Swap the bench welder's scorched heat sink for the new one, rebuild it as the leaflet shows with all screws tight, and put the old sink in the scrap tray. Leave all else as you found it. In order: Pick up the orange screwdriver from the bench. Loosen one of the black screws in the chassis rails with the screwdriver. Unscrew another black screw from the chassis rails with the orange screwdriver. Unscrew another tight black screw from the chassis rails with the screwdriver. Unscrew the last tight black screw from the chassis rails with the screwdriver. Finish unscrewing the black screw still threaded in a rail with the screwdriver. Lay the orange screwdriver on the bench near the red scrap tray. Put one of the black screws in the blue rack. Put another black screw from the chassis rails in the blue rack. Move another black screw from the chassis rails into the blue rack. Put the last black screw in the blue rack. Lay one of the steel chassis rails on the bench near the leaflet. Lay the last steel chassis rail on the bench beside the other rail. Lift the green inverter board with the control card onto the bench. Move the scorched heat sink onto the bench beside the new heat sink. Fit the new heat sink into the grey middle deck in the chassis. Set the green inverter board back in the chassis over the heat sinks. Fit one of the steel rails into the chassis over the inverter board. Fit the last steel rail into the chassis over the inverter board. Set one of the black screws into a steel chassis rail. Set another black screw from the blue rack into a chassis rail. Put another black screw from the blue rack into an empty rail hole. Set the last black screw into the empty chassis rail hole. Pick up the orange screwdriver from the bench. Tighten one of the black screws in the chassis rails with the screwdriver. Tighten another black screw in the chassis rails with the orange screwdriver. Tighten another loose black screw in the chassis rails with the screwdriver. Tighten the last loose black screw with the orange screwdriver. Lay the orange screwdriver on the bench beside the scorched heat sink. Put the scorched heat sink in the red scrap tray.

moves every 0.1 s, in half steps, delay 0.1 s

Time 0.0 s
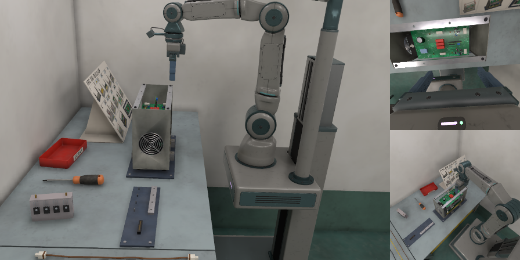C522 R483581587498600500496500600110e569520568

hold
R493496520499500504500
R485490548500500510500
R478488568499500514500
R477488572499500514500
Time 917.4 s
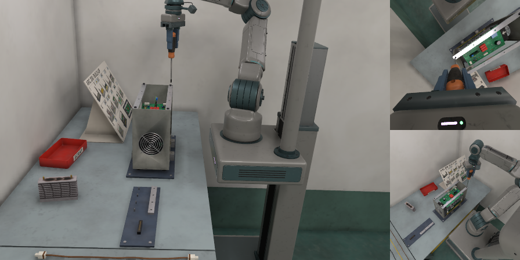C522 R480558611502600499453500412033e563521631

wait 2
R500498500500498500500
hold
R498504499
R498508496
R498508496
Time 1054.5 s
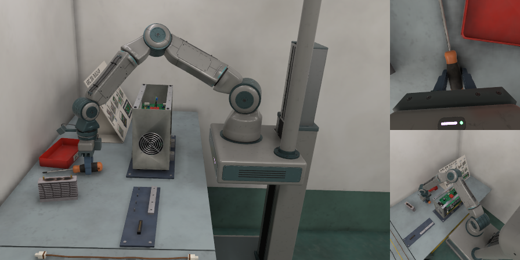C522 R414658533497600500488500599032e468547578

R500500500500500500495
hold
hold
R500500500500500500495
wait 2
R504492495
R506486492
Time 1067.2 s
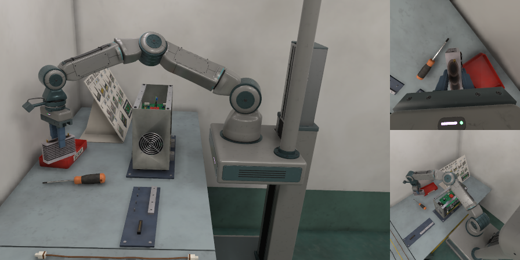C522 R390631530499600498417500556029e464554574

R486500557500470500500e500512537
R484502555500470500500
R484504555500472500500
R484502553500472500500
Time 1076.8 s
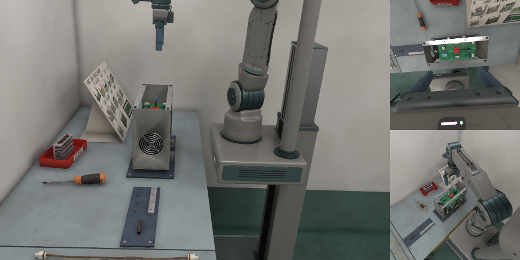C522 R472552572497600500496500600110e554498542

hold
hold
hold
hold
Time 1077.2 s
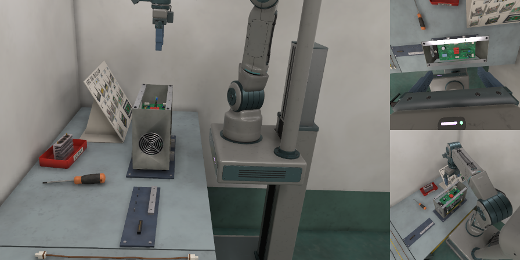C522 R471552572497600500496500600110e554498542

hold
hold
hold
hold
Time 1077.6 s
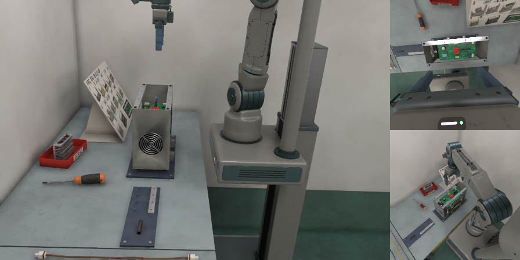C522 R471552572497600500496500600110e554498542

done
